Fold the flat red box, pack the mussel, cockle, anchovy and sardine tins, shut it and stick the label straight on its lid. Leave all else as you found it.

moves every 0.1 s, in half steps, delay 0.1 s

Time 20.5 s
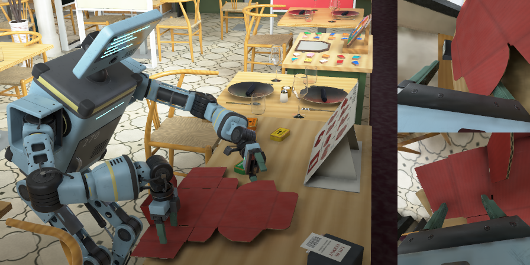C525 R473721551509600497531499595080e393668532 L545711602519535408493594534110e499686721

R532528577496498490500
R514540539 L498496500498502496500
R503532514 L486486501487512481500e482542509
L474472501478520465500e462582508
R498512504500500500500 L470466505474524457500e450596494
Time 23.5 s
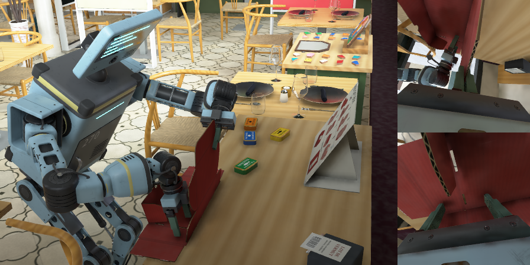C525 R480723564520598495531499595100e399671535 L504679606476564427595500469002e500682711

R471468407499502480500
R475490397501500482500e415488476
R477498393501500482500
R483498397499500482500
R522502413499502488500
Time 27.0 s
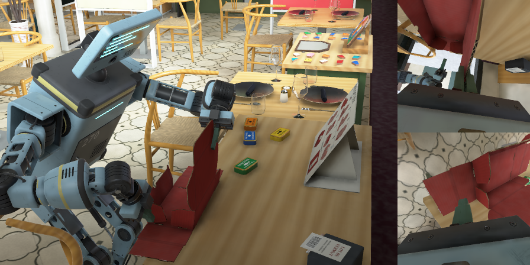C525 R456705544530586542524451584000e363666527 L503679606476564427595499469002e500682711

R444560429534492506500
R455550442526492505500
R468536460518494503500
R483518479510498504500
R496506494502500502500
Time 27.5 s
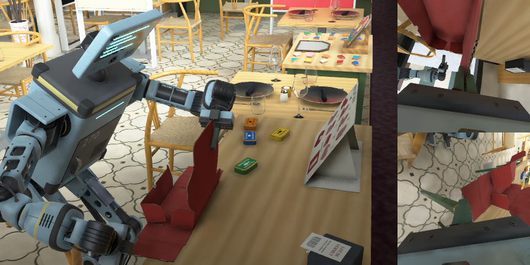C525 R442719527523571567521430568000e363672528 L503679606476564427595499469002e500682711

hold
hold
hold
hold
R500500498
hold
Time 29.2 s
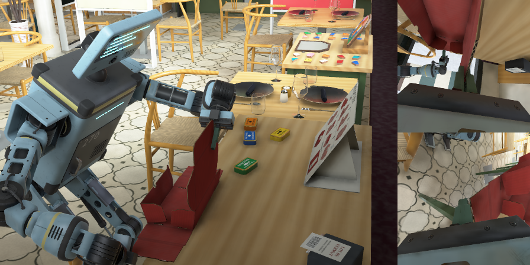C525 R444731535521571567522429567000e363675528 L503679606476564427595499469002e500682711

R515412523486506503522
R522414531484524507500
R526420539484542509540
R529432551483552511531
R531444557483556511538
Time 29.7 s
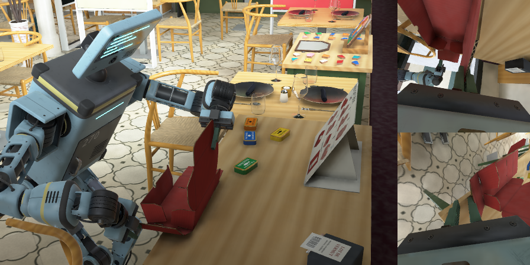C525 R448709542528579554537439570027e357667527 L503679606476564427595499469002e500682711

R529460565487556513500
R527474571489554515532
R522492573489552517500e546492496
R515506571491552516526e556492497
R509518566493546514500
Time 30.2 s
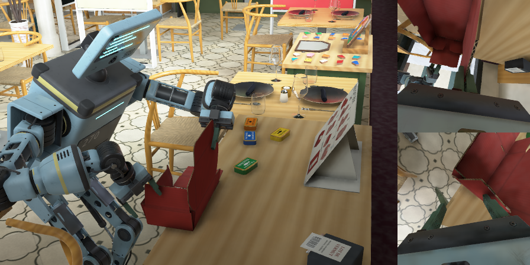C525 R455699560537590524575456549088e362663526 L503679606477564427595499469002e500682711

R507528558495538514500
R506534548497530514500
R508534538499524514500
R513530527497512516500
R523528519497498518477
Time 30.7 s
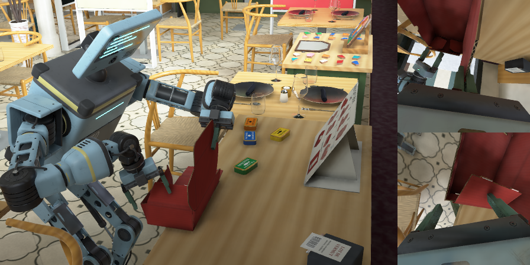C525 R457706575531595507592469522105e378665528 L503679606477564427595499469002e500682711

R521530511495492524500
R510532504493492528480
R502534500493496528500
R502536498495500522500
R499532488495484512500
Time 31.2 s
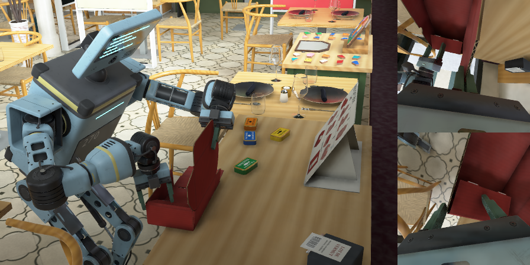C525 R460713578509600502596491526081e393666532 L503679606477564427595499469002e500682711

R497520474492458500517e490496496
R509512472486442491500
R529506479479438483485
R539506488477434477500
R544504494479430471461
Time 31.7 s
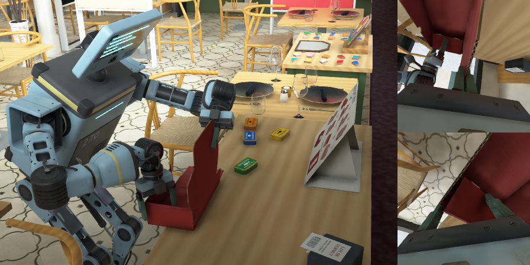C525 R463718573512599492580495560095e394667532 L503679606477564427595499469002e500682712

R540504496483432471500e476502491
R536504496487436471481e467500490
R528514493483456473500
R522528491479484477490
R512526491483498487500
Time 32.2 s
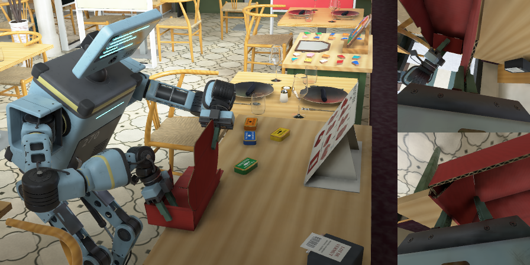C525 R473719572543590491531495595048e388668530 L503679606477564427595499469002e500682712

R506514496494500494490
R500506490500500498490
R497500488502500500490
R495496484502502502490
R497492488502502500490
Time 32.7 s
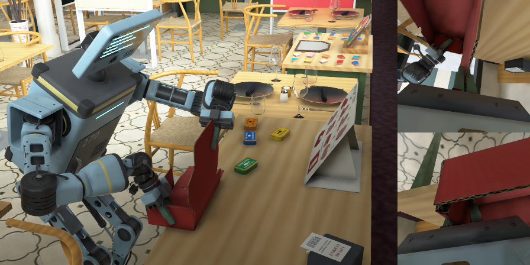C525 R473722569549586484530500595021e386670530 L504679606477564427595499469002e500682712

R500490492500500500490
R500492498500500500494
R502494500500500498494
R502496502500500498495
R502496502500500498497
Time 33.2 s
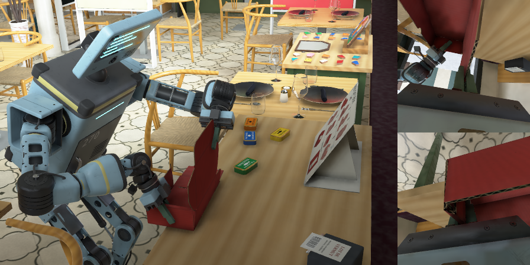C525 R473721567548586484531500595009e385669529 L504679606477563426595499469002e500682712

R502502502
R502512502
R500528502
R500544502
R498550502
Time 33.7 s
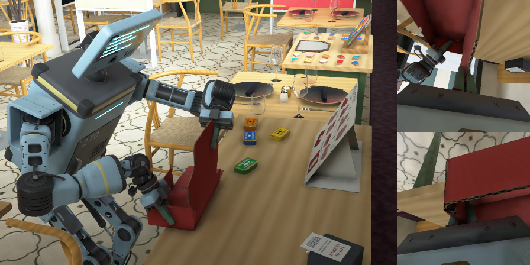C525 R473722567550585484530500595009e384670529 L503679606477564426595499469002e500682712

R498550502502500504509
R498548502502500506500
hold
hold
hold
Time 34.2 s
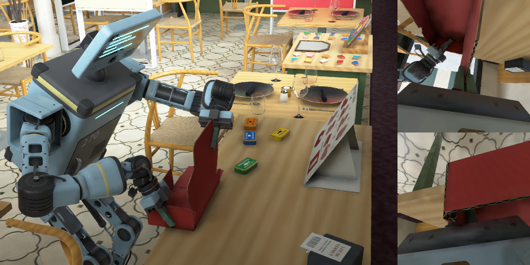C525 R473724567548586484530500595010e385671530 L503679606477564426595499469002e500682711

hold
R502542502
R502548502
hold
hold
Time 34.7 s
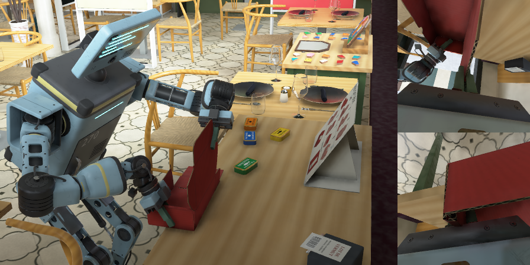C525 R472724567548586484530501595010e385671530 L503679606477564426595499469002e500682711

R504546500
hold
hold
hold
hold
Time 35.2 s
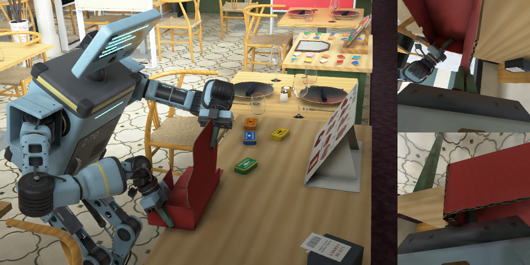C525 R472724567548587484530501595010e385671530 L503679606477564427595499469002e500682711

hold
L506504496500500500500
hold
hold
hold
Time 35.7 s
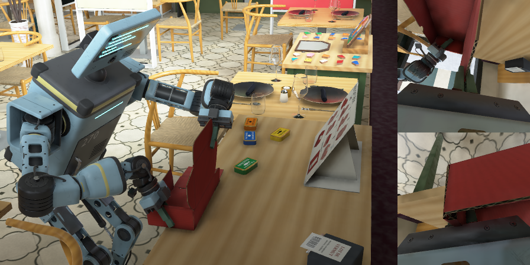C525 R472724567548586484530501595010e385671530 L502678606477564427595499469002e500682711

L506504496
hold
hold
hold
hold
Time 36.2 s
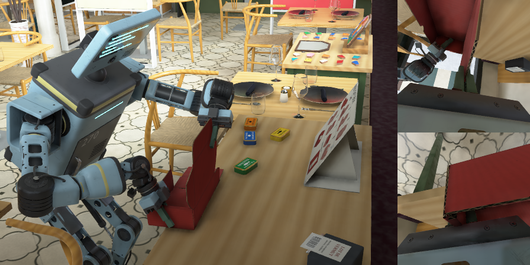C525 R472724567548586484531501595010e385671530 L502678606477564427595499469002e500682711

L506504496
hold
hold
hold
R508524498502500504490 L506506496500500500528
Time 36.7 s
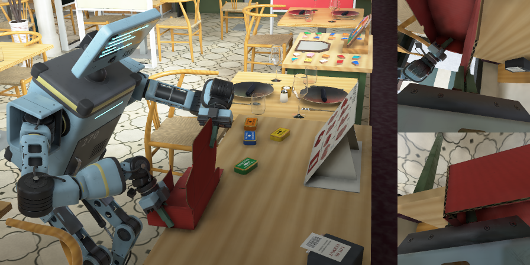C525 R472724567548586484531501595010e385671530 L502678606477564427595499469002e500682711

R506508498502500508500 L508504500
R508504498502500504500 L513494515502500500500
L516478537
R498502500 L519456561
L516442577502500500484
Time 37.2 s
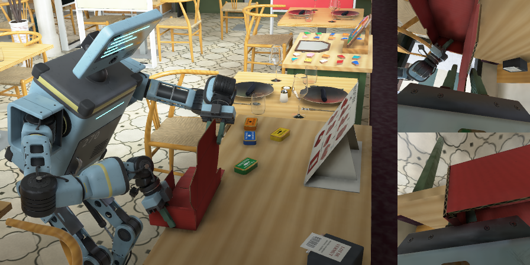C525 R473725567545588486530500595009e386671530 L505675612477565427595499469030e500680714

L480456577512500497500
L439484569526502495500
L415518554534502494500
L406542539538500494500
L407566527540500492500e504486490
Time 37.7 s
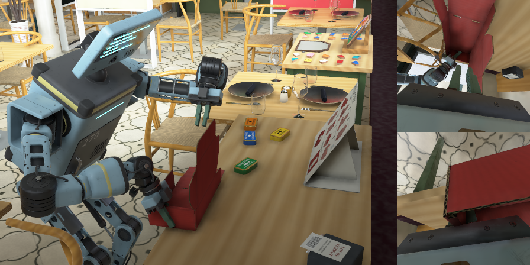C525 R473725567545588485531500595009e386671530 L493670630480578441595501469014e502674724

L413578518538502492500e501494476
L417584516538502494500
L417582516538500494500
L419582514538500492500e498490450
L425584514534502492516e498486454
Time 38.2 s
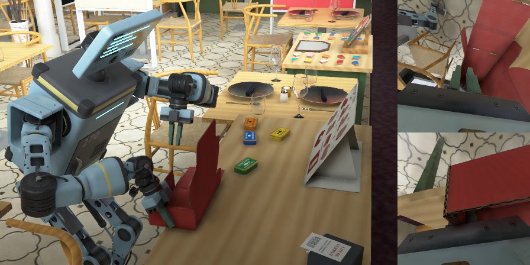C525 R473725567545588485531500595009e386671530 L469691635486595473595506470014e502673716

L441594513526502499500
L458600510516500507500
L476584507508500510500
L492562506504500508514
L515534515502500502500
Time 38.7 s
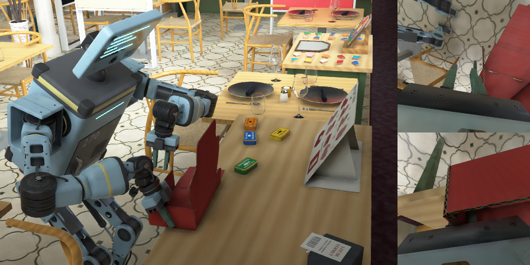C525 R473725567545588485531500595009e386671530 L457715638484598490595513471037e500679710

L535508526498500496516
L545504528498500494500
L549504518498500494512
L546504496498500492500
L539502474498498492500
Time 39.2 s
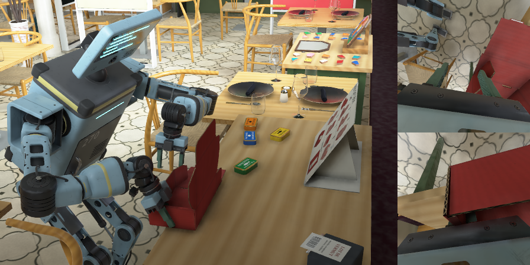C525 R473725567545588485531500595009e386671530 L466718643488599489595508470070e501681719

L528502455498498490500
L521502443497500488490
L513500437498500492500
L505500436498500496478
R500502500500498500500 L495500438
